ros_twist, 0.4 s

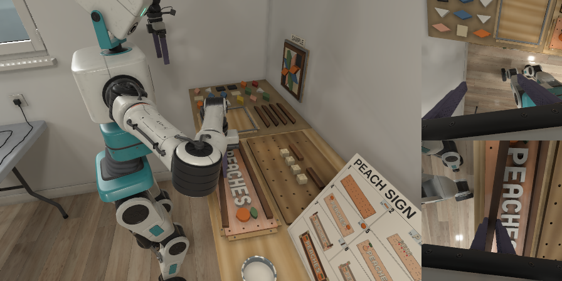R 280 -287 62, 0 0 -100, 92 -38 0, 19. L 289 340 321, 0 0 -100, 0 -100 0, 128. Base. Camera 30 -865 635, 30 77 -56, 91 -41 -8

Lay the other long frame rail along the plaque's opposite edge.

right_twist: {linear: {x: 0.002, y: 0.081, z: -0.050}, angular: {x: -0.01, y: 0.00, z: 0.25}}
right_gripper: {position: 0.008}
left_twist: {linear: {x: 0.000, y: 0.000, z: 0.000}, angular: {x: 0.00, y: 0.00, z: 0.00}}
left_gripper: {position: 0.128}
cmd_vel: {linear: {x: 0.000, y: 0.000}, angular: {z: 0.000}}
